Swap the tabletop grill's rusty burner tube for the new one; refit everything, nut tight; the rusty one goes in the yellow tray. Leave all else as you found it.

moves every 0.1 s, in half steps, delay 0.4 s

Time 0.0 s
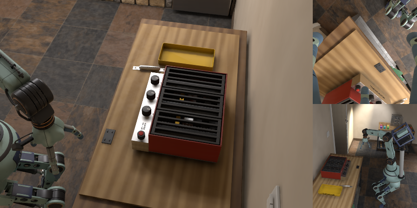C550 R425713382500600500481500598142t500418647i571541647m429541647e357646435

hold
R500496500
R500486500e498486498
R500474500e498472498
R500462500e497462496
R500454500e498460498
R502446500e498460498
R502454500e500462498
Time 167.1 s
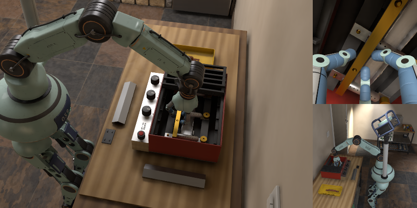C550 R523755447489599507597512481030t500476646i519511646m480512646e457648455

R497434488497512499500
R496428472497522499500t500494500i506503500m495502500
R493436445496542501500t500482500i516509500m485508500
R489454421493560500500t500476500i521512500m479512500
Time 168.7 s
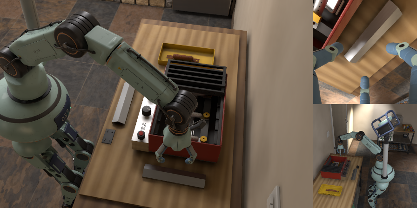C550 R516738392499600501492501400080t500451647i541524646m458524647e446643433

R501548502
R501528502
hold
R500504500
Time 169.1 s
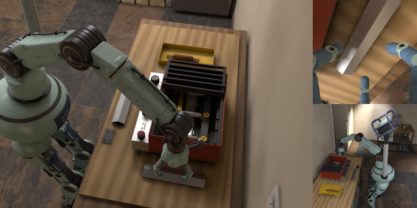C550 R515756388500600500481500402080t500451647i541524646m458524647e450653428

hold
hold
hold
R500504500
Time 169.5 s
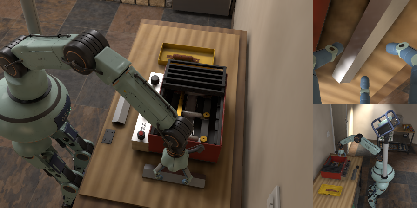C550 R516760388500600500481500402080t500451647i541524646m458524647e451655427

R500510500502502499500
R502522499
R502532499
R500536500
R500534500
R502524499
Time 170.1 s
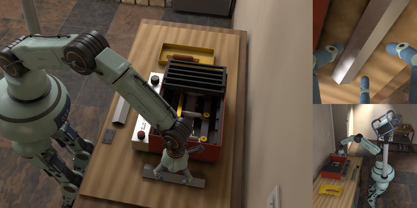C550 R516762388501600501480501402080t500451647i541524646m458524647e451656427

R500516500
hold
hold
R500504500t500505500i496497500m504497500
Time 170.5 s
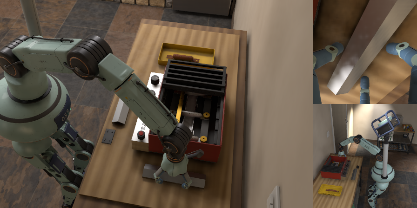C550 R516769388500600501480501402080t500451647i541524646m458524647e453660426

hold
Rt500505500
Rt500499500i496498500
R501504502i499500500
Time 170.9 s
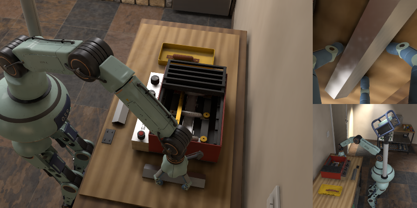C550 R516770388500600500480500402080t500452647i542524646m458524646e453660426

hold
Rt500507499i492496499m508496499
Rt500520495i477487494m523487494
Rt500531491i464479486m536480487
Rt500532489i466478484m534478485
Rt500538486i475476486m525476487
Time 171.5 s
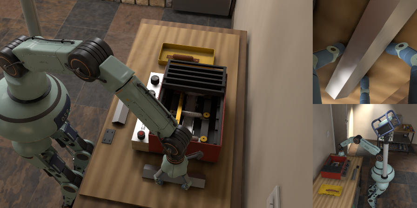C550 R516770388500600500480500402078t500454647i541523646m459524646e453660426

Rt500536488i488476492m512476492
Ri484479489m516480489
Ri483479488
hold
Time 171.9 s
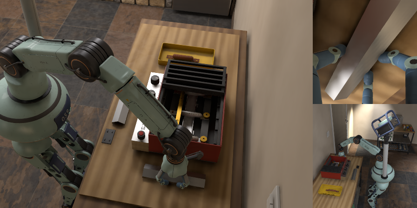C550 R516770388501600501480501402049t500457646i518521642m482521642e453661426

R500500500i486479489m514479489
R500490500
R500476500
R500450500
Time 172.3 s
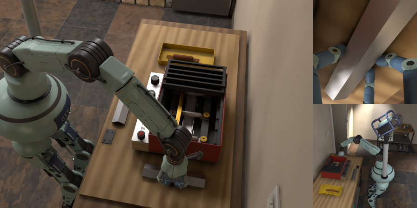C550 R516770388501600501480501402045t500457646i513520641m486520641e453661426

R500430500
R500416500
R500410500
R502408506
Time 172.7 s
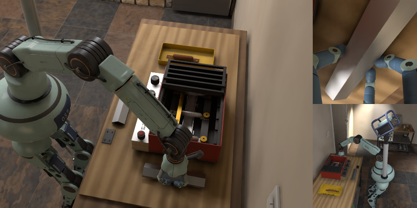C550 R516768388501600501480501402044t500457646i512520641m487520641e452659426

R505414518
R513428542503500501500
R522446567
R531468592504500499500
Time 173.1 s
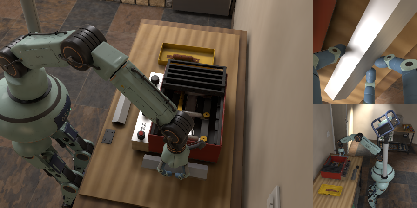C550 R516748388501600500480501402044t500457646i512520641m487520641e447648429

R535488608504500499500
R533498601504498499500
R527504585504498499500
R518514557504500499500
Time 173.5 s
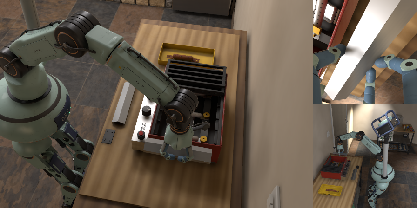C550 R520734400501600502480502402044t500457646i512520641m487520641e446641437

R510524534
R504524514502500499500
R501518502
R499510498
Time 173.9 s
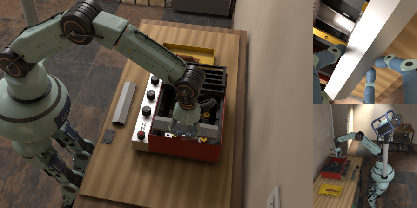C550 R526734420501600505481505402044t500457646i512520641m487520641e449641445

hold
R500500500
hold
hold
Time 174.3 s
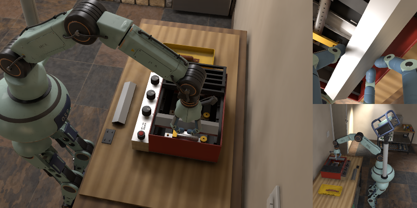C550 R527739423501600505481506402044t500457646i512520641m487520641e450642445

R500502500502500499500
R500506500502498499500t500536487i488478490m512479490
R500514500
R502522499
R502528499
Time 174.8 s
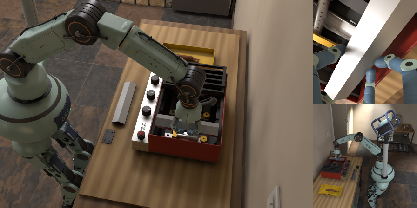C550 R527739423502600506481506402044t500457646i512520641m487520641e450642445

R500528500
R498528501
R500524500
R500518500
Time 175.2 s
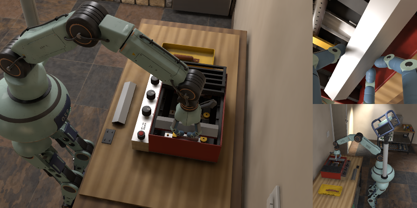C550 R527743423502600506482506402044t500457646i512520641m487520641e451644444

R500510500
hold
hold
Rt500534489i491479492m509480492
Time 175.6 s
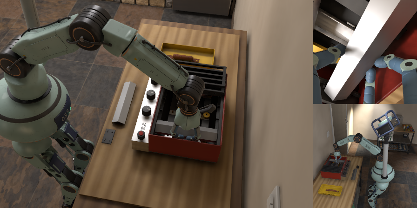C550 R527749423502600506482506402044t500457646i512520641m487520641e453646444

R500502500t500524494i494488496m507489496
Rt500508499i498495499m502495499
Rt500499500i501500500m499500500
Rt500497500i502501500m497501500
Rt500496500i504502500m496502500
Rt500489500i523509504m478509504
Rt500489500i528505505m474505505
Rt500496500i522502504m479502504
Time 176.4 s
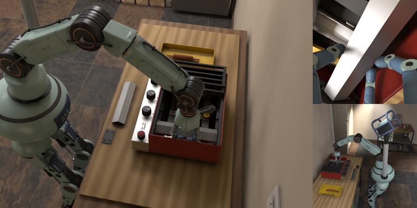C550 R527750423502600506482507402047t500454647i513521641m487521641e453647444

Rt500505500i511498501m489498501
Rt500508500
Ri502499500m498499500
hold
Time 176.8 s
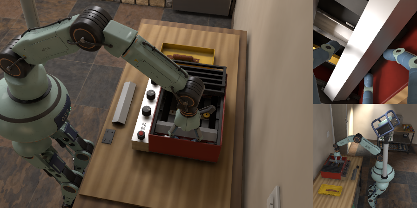C550 R527750423502600506482506402079t500444647i535527646m466527646e453647444

R500498500m499500500
R500492500
R499480498
R499458498
R497440502500498500500
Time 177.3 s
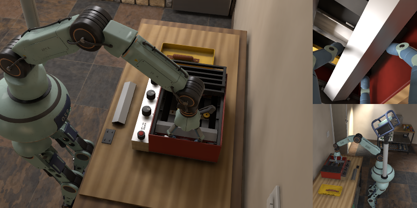C550 R527750423502600506482506402080t500451647i541524646m459525646e453647444

R489438512500492500500
R475448524500482500500
R455466541499464498500
R436484559499450498500
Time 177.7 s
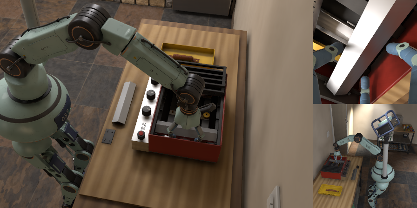C550 R527743423502600506482506402080t500451647i541524646m459525646e451643445

R420494574497438499500
R411498583496432498500
R410498585496430498500
R408500586497428499500
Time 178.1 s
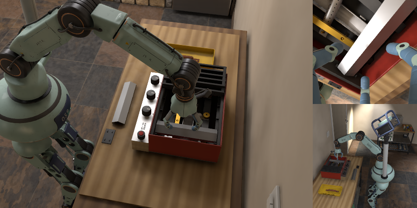C550 R520734430502600506502506400080t500451647i541524646m459525646e442632450

R410504585498430501500
R411510583498432501500
R412526584498430501500
R414546580498432501500
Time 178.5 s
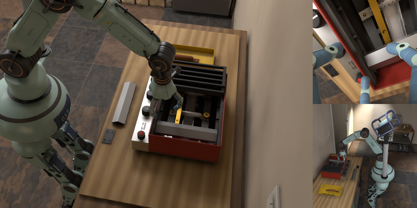C550 R503733445502600504544502410080t500451647i541524646m459525646e432621457

R425568571498440501500
R440580558498452501500
R460580538498470501500
R478572521501484502500
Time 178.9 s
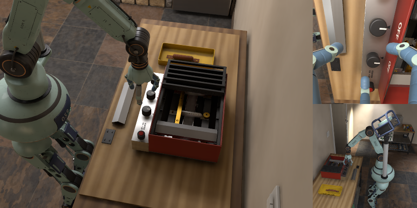C550 R483736463501600502584500445080t500451647i541524646m459525646e420613465

R491552508503492501500
R498532501
R500514500
R500504500
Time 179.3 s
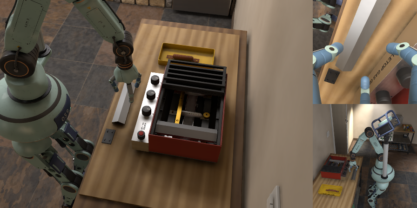C550 R469754476500600500598500480080t500451647i541524646m459525646e427617471

hold
hold
R500504500
R498510501
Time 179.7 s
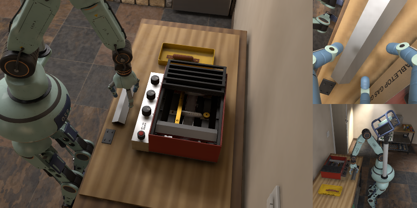C550 R468760477500600501598500483080t500451647i541524646m459525646e430619471

R498522501
R498530501
R500534500
R500532500
R499526498
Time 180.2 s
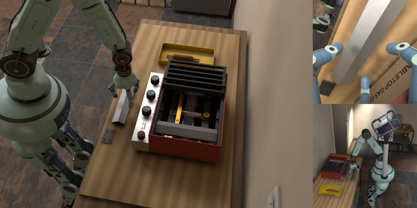C550 R468762477500600501598500483080t500451647i541524646m459525646e432621471

R500516500
hold
Rm499500501
hold
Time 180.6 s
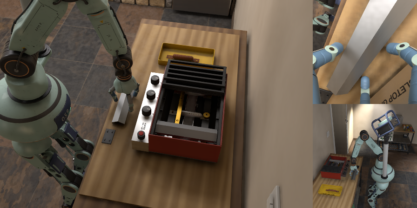C550 R468769477500600501598500482080t500451647i541524646m459525646e438625471

Rt500505500i496497500m504497501
hold
Rt500505500
Rt500499500i496498500m504497500
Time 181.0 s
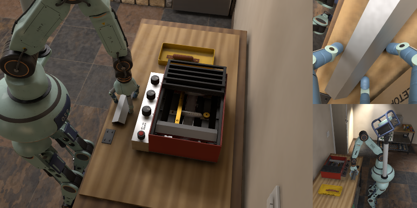C550 R468770477500600501598500482080t500451647i541524646m458524646e438625472

R498504501t500499500i501500500
Ri501500500
Rt500507499i493496499m508496499
Rt500519496i477487494m523487495
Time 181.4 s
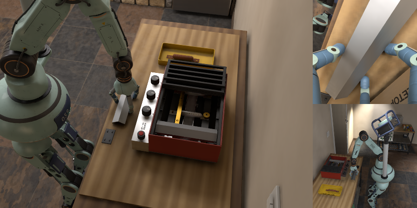C550 R468770477501600500598499482076t500454647i538522646m459524646e438625472

Rt500530491i464479485m536479486
Rt500532489i467478484m534478485
Rt500538486i476476485m524477487
Rt500536488i481479488m519480489
Ri484478488m515480490
Ri485478489
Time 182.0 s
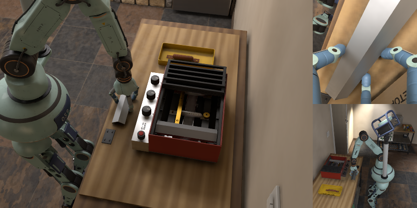C550 R468770477500600501598500483057t500457646i525521644m473521644e438626472

Ri488478490m511479491
R500500500
R500490500499502498500i489477490
R500476500
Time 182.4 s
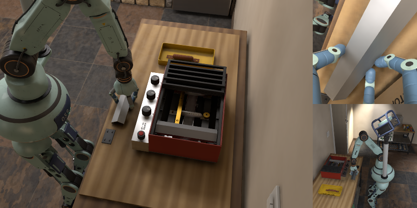C550 R468770477500600501599501483044t500457646i511520641m487520641e439626471

R500450500i489476490m510478491
R500428500500498500500
R508414497500494500500
R520410494498486501500i490475489m510477490
R546406486498470501500
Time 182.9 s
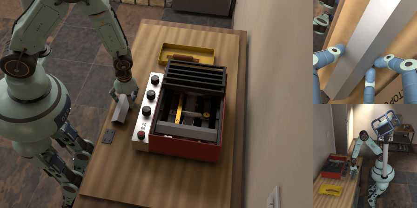C550 R468768477500600501598500482044t500456646i511520641m487520641e436624471

R572410479498452501500
R599424469498434501500
R617442464497420502500t500537487i491475490m509477491
R625466461497414502500
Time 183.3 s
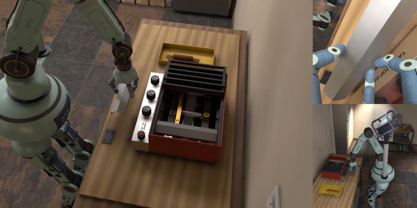C550 R470750476500600500599500487044t500456646i511519641m487519641e422615470

R623486462497416502500
R623496462497416502500
R622500463497416502500i492475490m508477491
R611502465498422501500
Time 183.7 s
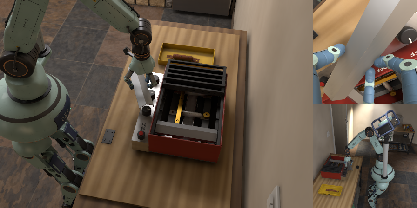C550 R490733470500600499594501534043t500456646i511519641m487519641e423615468

R597506470498432501500
R570520478498452501500i493474490m507477491
R543534489500472500500
R521536496499486498500
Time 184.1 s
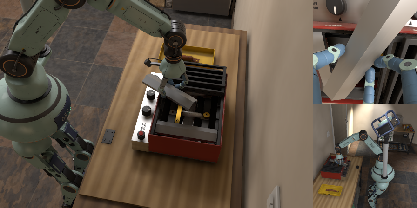C550 R520731461498600497549504587043t500456646i511519641m487519641e445632465

R506528498
R500516500i494474491m506476492
R498504501
hold
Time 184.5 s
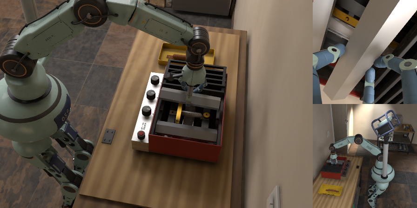C550 R533735457498600496520504598043t500456646i511519641m487519641e453641463

hold
R499504503i495474491m506476492
R499512503498498501500
R499522503
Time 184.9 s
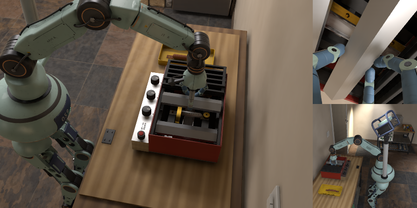C550 R533739457499600495518505598043t500455646i511519641m487518641e454643463

R501530502
R500534500i496473491m505476492
R500532500
R500524500
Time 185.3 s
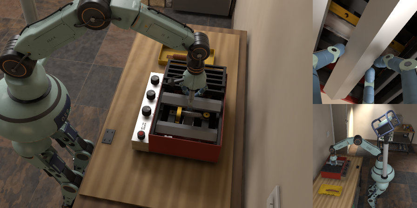C550 R533741457498600495518505598044t500455646i512519641m486518642e455644464

R500516500
hold
Ri497473492m504476493
hold
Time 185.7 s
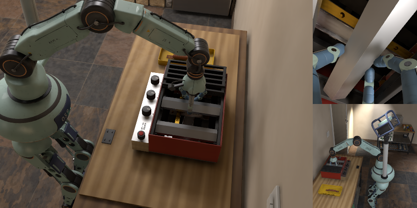C550 R534748457498600495517506598044t500455647i512518641m486518642e457646464

R500502500
Rt500536488i501474493m500477494
Rt500530492i506480498m494481498
Rt500520496i505490500m495491500
Rt500508499i501497500m499497500
R500502500t500499500i499501500m501501500
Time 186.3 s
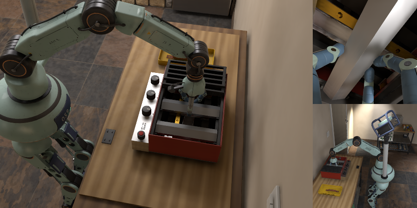C550 R534750457498600495518505598043t500454647i512517641m486517642e457647464

Rt500497500i501501500m499501500
Rt500496500i504502500m496502500
Rt500490500i524510503m477509503
Ri527507504m475507504
Rt500498500i522504504m480504504
R500498500t500505500
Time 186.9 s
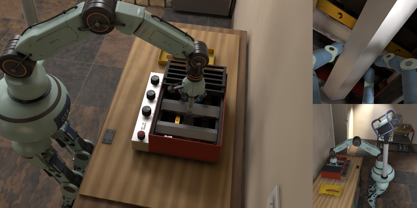C550 R533750457498600495517506598050t500450647i514519642m484519642e457647464

R500492500t500509500i504499501m496499501
R500484500
R500464500
R500446500m499500500
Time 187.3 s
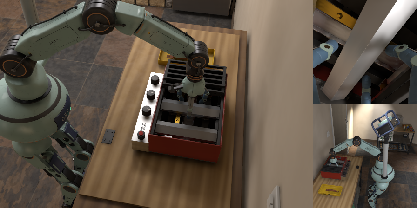C550 R533750457498600495518506598084t500444647i539525646m461525646e457647464

R501430504
R502424511t500497500i503501500m497502500
R505436530503500501500
R511454553
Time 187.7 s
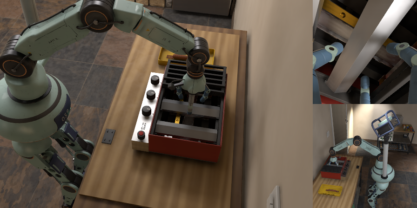C550 R534744457498600495518506598080t500451647i541525647m459524647e456646464

R518474579504500499500
R521490598m499500500
R522498603503502498500
R520500597506502498500
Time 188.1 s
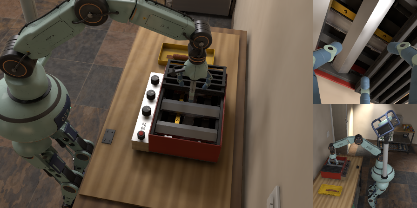C550 R535728464498600496517504598086t500449647i544525647m456526647e453640467

R515500574
R511500550503500498500
R506500527
hold
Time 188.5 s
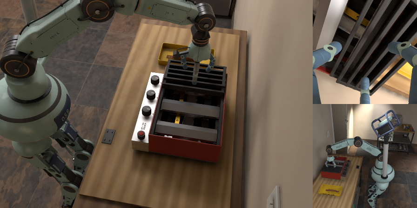C550 R539727485499600499518501598086t500448647i544525647m456525647e456645476

R501500502
hold
hold
hold
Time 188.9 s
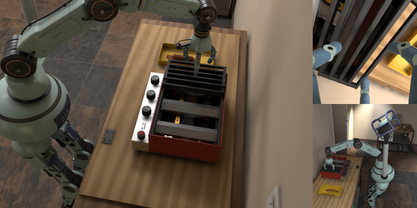C550 R541727493500600500518500598086t500448647i544525647m456525647e456647479

R497506499
R496512498
R495520496500502500500
R495528496
R496534498
R498534501
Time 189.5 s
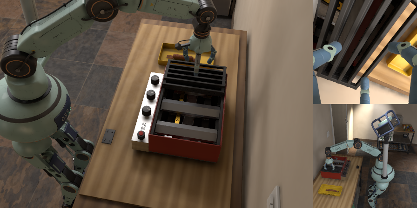C550 R540728493500600500518500598086t500448647i544525647m456525647e456647479

R500524500
R500514500
R500510500
Ri500502500m500501500
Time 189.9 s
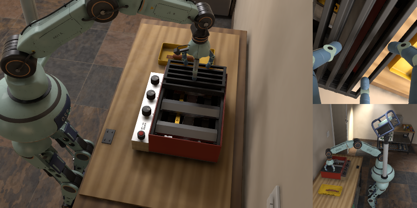C550 R540734492500600500519500598086t500448647i544525647m456526647e457647478

Rt500505500i500501500m505498500
hold
Rt500500499
Rt500499500
Rm504497500
